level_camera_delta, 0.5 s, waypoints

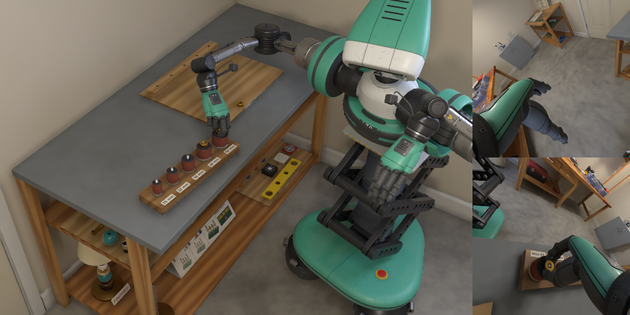R -44 1242 1519, -3 100 0, 44 1 -90, 18, tips 16 30 124, 23 62 125, 6 63 125, -9 41 57, -22 41 51. L 380 1028 1051, 0 100 0, 73 0 69, 96, tips 15 12 123, 21 -106 124, 4 -106 125, -13 -107 122, -28 -104 102. Base. Camera 1337, 0 67 74, 100 -1 0

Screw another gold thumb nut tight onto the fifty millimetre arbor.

R500500500500499500485t499502499i500500500m500500500r499501499l500500500 L500500500 B500500500
